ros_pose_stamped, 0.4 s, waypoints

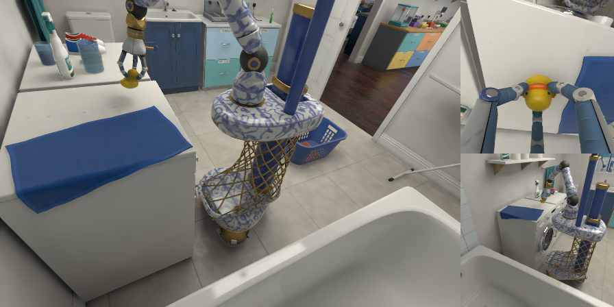R 483 -266 956, 21 4 -98, 28 95 10, 35, tips 0 -24 146, 23 13 146, -23 14 146. Camera 586 747 1388, -41 -63 -66, -88 45 12
pose: {position: {x: 0.4826, y: -0.2655, z: 0.9559}, orientation: {x: 0.148, y: 0.983, z: 0.038, w: 0.102}}
gripper: {position: 0.0352}
thumb: {thumb_x: 0.0000, thumb_y: -0.0238, thumb_z: 0.1456}
index: {index_x: 0.0226, index_y: 0.0133, index_z: 0.1457}
middle: {middle_x: -0.0230, middle_y: 0.0135, middle_z: 0.1462}

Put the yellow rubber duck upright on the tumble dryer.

pose: {position: {x: 0.4857, y: -0.2765, z: 0.9210}, orientation: {x: 0.148, y: 0.983, z: 0.035, w: 0.105}}
gripper: {position: 0.0206}
thumb: {thumb_x: 0.0000, thumb_y: -0.0190, thumb_z: 0.1440}
index: {index_x: 0.0129, index_y: 0.0108, index_z: 0.1423}
middle: {middle_x: -0.0108, middle_y: 0.0082, middle_z: 0.1412}
